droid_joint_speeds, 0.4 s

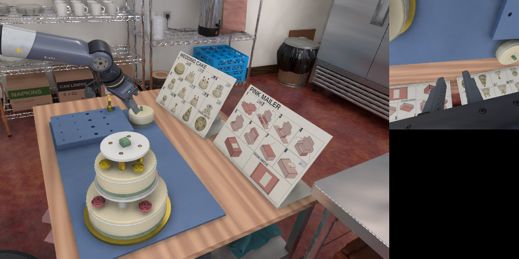R joints 4 32 70 14 52 -27, 666 10 1026, 45 14 -88, -30 96 1, 31. Torso joints 450. Base. Camera 410 -829 1502, 44 72 -53, 88 -47 9

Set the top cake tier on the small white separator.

[-0.40, 0.26, -0.09, -0.09, -0.40, 0.31, 0.72, 0.000, 0.000, 0.000, 0.000]
